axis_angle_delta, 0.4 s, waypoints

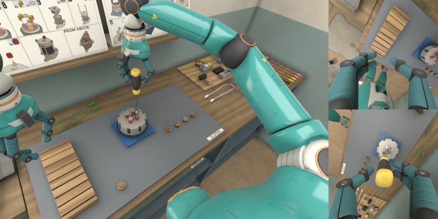R 561 -120 311, -1 0 -100, 86 51 -1, 42, tips 0 -30 146, 12 29 146, -12 29 147. L 478 209 292, 0 0 -100, 50 -87 0, 30, tips 0 24 145, 12 -23 147, -12 -23 147. Base. Camera 130 133 692, 50 -47 -73, -60 -79 9

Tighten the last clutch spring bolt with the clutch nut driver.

right position: 0.0 0.1 0.0; rotation: -0.15 -0.17 0.97 0.6; gripper: 3.3; thumb: 0.0 0.5 0.0; index: 0.0 -0.4 0.0; middle: 0.0 -0.5 0.0
left position: 0.0 0.0 0.0; gripper: 3.0; thumb: 0.0 0.0 0.0; index: 0.0 0.1 0.0
